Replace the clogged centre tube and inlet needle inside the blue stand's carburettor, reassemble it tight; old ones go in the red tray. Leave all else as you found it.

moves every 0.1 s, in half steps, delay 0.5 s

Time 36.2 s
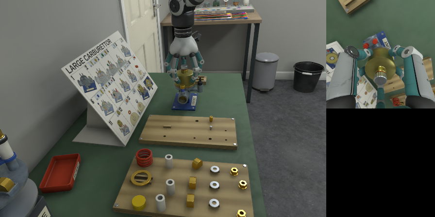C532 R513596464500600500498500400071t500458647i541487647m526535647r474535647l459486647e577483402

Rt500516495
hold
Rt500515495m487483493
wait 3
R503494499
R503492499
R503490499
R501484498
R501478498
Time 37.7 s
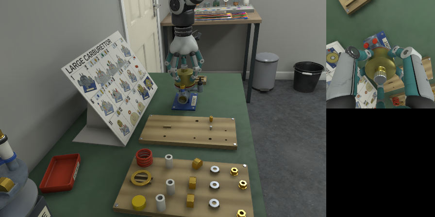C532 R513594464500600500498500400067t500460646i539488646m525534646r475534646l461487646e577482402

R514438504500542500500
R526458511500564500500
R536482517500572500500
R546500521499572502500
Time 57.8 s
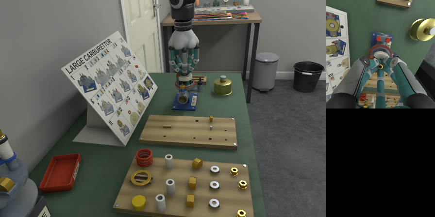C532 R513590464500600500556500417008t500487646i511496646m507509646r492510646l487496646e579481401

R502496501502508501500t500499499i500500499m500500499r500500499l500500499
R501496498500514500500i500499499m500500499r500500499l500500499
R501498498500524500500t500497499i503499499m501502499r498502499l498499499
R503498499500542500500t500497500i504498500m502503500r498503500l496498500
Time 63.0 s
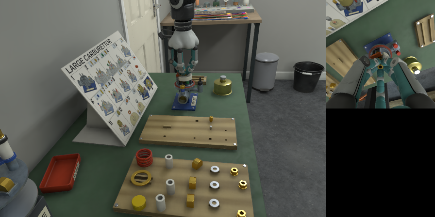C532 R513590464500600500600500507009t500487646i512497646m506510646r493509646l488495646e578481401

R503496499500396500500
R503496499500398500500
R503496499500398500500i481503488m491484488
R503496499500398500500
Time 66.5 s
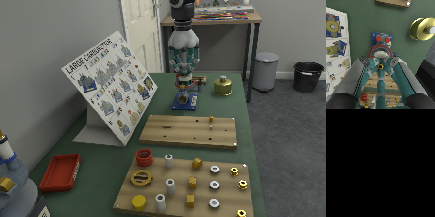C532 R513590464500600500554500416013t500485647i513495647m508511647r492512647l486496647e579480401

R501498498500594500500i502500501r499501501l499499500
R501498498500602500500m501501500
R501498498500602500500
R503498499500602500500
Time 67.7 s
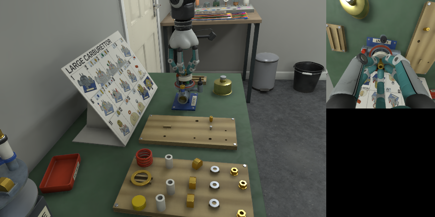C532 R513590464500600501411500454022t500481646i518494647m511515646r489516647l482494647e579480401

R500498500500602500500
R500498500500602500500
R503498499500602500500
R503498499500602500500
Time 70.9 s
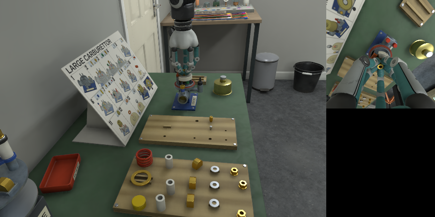C532 R513590464500600500587500451012t500486647i513496648m508511647r492511648l486495648e579480401

R503498499500398500500t500512493i483504490m492487490r510486490l516505490
R503498499500396500500t500513492i481505488m491486489r511484488l518506488
R504496498498398499500t500514492i479505487m490484488r512483487l520506487
R504496498498398499500
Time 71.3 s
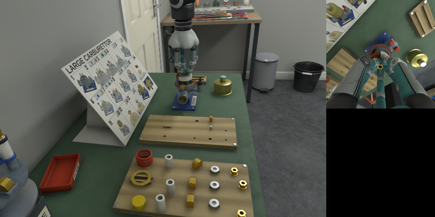C532 R513590464500600500598500481010t500486647i512496647m506510647r492510647l487495647e579481401

R504496498500398500500l519506488
R504496498499398502500
R504496498500398500500
R504496498500398500500
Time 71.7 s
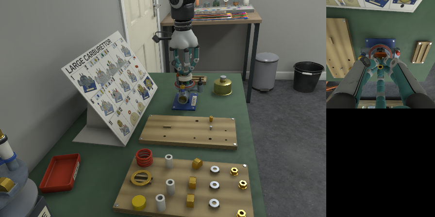C532 R513590464500600501585500553009t500487647i512497648m507510647r493510647l488496647e579480401

R504496498500396500500
R504496498500396500500
R504496500500398500500
R504496500500398500500
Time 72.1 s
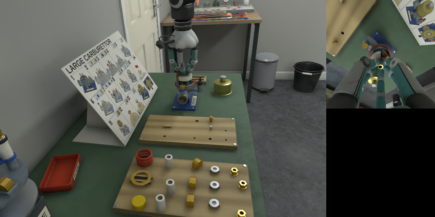C532 R512590464500600500524500597009t500487647i512497648m507510647r493511647l488496647e579480401

R504496500501398498500r510482488
R504494500501398498500
R504494500500398500500
R504494500500398500500
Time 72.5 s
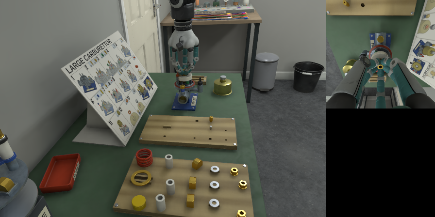C532 R512590464500600500448500585009t500487647i512497647m507510647r493511647l488497647e579480401

R504494500500398500500
R504494500500396500500
R503494502500396500500r512482486l520505487
R502494501500398500500
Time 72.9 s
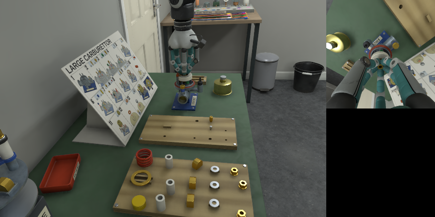C532 R512590464500600500403500524009t500488647i512497647m506510647r492510647l488496647e579480401

R502494501500398500500
R502494501502398501500
R502494501502398501500
R503494499500398500500
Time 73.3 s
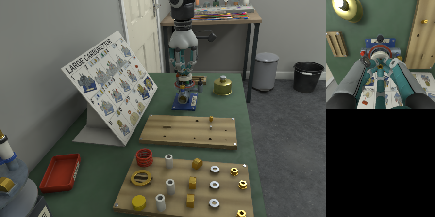C532 R513590463500600500414500449009t500488647i511497647m506510647r492510647l487496647e579480401

R503494499500398500500
R502494501500404500500
R503494499500440500500
hold
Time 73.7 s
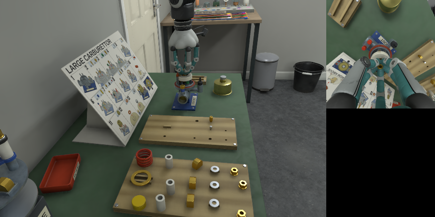C532 R513590464500600500475500403009t500487647i512497647m506510647r492510647l488496647e579480401

hold
R503494499499500502500i479504487m491484489r512483487l520506487
hold
R501494498500500500500
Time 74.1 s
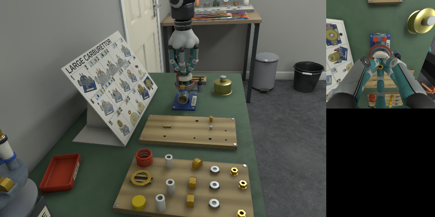C532 R513590464500600500549500413009t500487647i512497647m506510647r492510647l488496647e579480401

Rt500511494i484503491m493488492r509486491l516505491
R501496498500502500500t500504498i494501497m497496497r503495497l505502497
R503496499500504500500t500499500i500500499m500501500r499500500l499500500
R503498499500506500500i501500500
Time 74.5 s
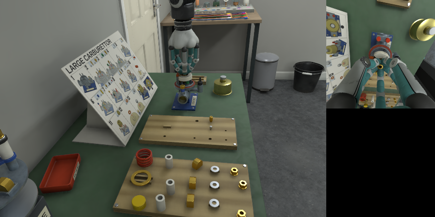C532 R513590464500600500556500417009t500487647i512497647m506510647r492510647l488496647e579480401

R501498498500508500500m500500499r500500499
R501498498500514500500t500500499m501500499r500501499l500500499
R503500499500524500500t500497499i502499499m502502499r499502499l498499499
R503500499500542500500t500494499i506498498m504505499r497505499l495498499
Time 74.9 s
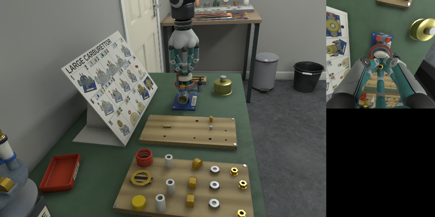C532 R513590464500600500556500417010t500487647i512496648m507510647r492511647l487496648e579480401

R503498499500560500500t500495500m503504500r497503500
R503498499500578500500t500499500i504499500r498502500l498499500
R503498499500590500500i501499500
R501498498500596500500
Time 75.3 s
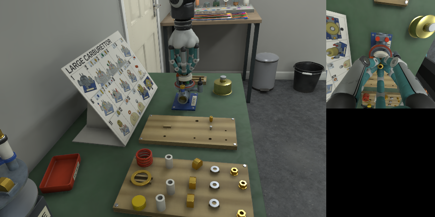C532 R513590464500600500550500413013t500485647i514496648m508511647r491512647l486496648e579480401

R500498500500598500500i499500500
R502498501500598500500
R503498499500598500500
R503498499500598500500
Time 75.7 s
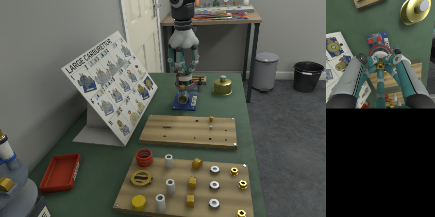C532 R513590464500600500508500400022t500480647i519494646m511515646r489515647l481494647e579480401

R501498498500596500500
R503498499500596500500
R503498499500598500500
R503498499500598500500
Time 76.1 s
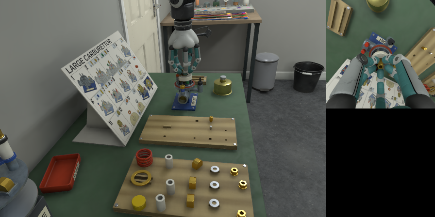C532 R513590464500600500439500421022t500481646i518494646m511515646r489515646l482494647e579481401

R501498498500598500500
R501498498500598500500
R502498501500590500500
R502498501500556500500
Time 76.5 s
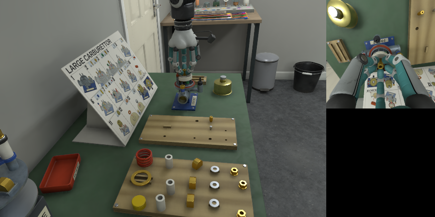C532 R513590464500600500401500483022t500481646i518494646m511515646r489515646l482494647e579480401

R503498499500520500500
hold
hold
R503500499500496500500t500501500i499501500m500499500r501499500l502501500
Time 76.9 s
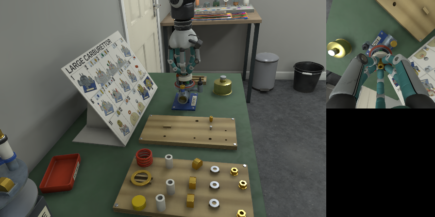C532 R513590464500600500416500555022t500481646i518494646m511515646r489515646l482494647e579480401

Rt500505500i496502500m498496500r503496500l505502500
R502500501500496500500i495501500
R502498501499492502500t500505500i495501500m497496500r503496500l506502500
R503498499499484502500t500505500i495501500m497496500r503496500l506502500
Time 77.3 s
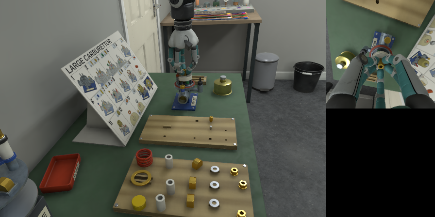C532 R513590464500600500433500574022t500481646i518494646m511515646r489515646l482494647e579480401

R503498499502476501500t500500499i499500500m499500500r503496500l506502500
R501498498502458501500t500503498i496501497m497496497r503497497l505501497
R501498498500440500500t500508495i489503493m493490493r507491493l511504492
R501498498500424500500t500512493i483505489m490485489r510487489l516506488
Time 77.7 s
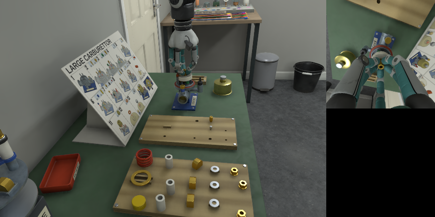C532 R513590464501600500431500572015t500485647i515495647m510513647r490513647l485495647e578481401

R501496498500412500500t500512493i482505489m490484489r511486489l517507488
R503494499500406500500i482505489m490484489l517508488
R503494499500406500500i482504489
R503494499500406500500m491483489
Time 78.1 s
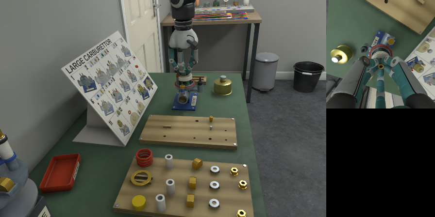C532 R513590464500600500418500557012t500486647i514496647m508512647r492511648l488496648e579480401

R501496498500406500500
R501498498500406500500
R503498499500412500500
R503498499500446500500
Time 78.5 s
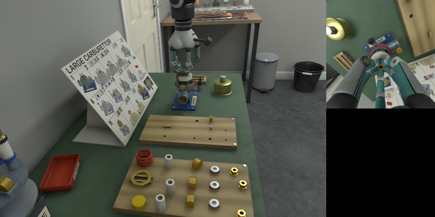C532 R513590464500600500400500496009t500488646i513497646m507512646r493510646l490496646e579480401

R502496501502482501500l516509488
hold
R501498498500500500500
hold
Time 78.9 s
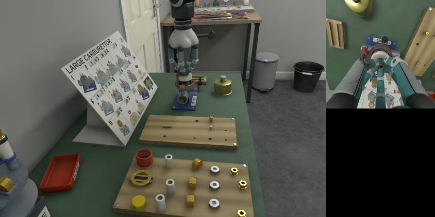C532 R513589464500600500427500431009t500488646i513496646m508511646r493510646l490496646e579480401

R503496499
R503494499
R503492499m491483488l516508489
R503490499
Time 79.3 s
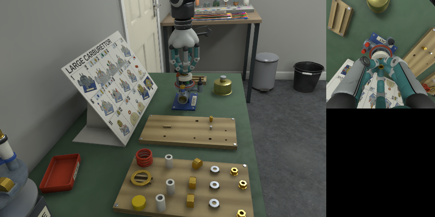C532 R513589464500600500446500416009t500488646i513496646m508511646r493510646l490497646e579480401

R502480501
R502470501r508485490
R504460500500502500500
R509454505500508500500
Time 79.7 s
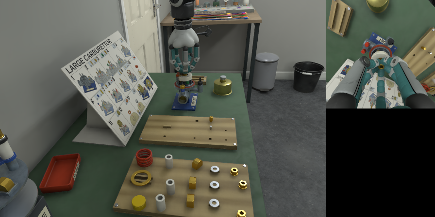C532 R513589464500600500446500416009t500488646i513496646m508511646r494510646l490497646e579480401

R525464524500516500500
R545484546500522500500
R559504561500526500500
R567516568500528500500
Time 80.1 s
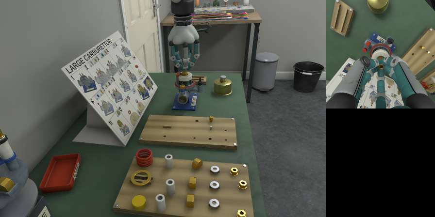C532 R513585464500600500446500416009t500488646i513496646m508511646r494510646l490497646e580479400

R569524572500528500500
R567528571500526500500
R567534568500524500500t501511494i482506488m491482487
R565538567502524501500
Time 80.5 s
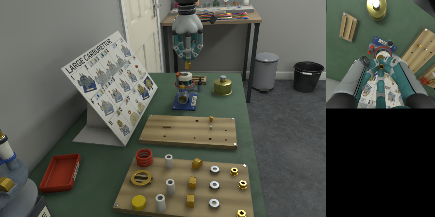C532 R518578469500600500437500422009t500488646i513496646m508511646r494510646l490497646e583477401

R564542564500526500500
R561546562501526498500
R558554558503526499500
R552560552502526501500t501511494i482507488m491483488r508485490l515507490
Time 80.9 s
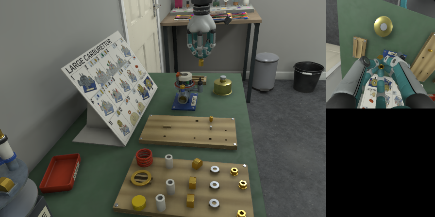C532 R532584485500600499422500437009t500488646i513496646m508511646r494510646l490497646e587481409

R539562540500526500500
R525558524501522498500
R513542510503512499500
R503526499502504501500
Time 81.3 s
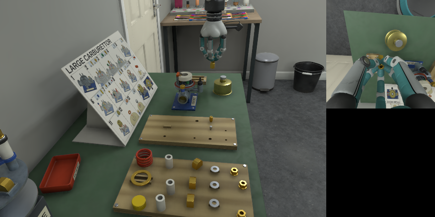C532 R546593500500600499412500453009t500488646i513496646m509511646r494510646l490497646e591488419

R500516496
R500512496
R501506498
hold
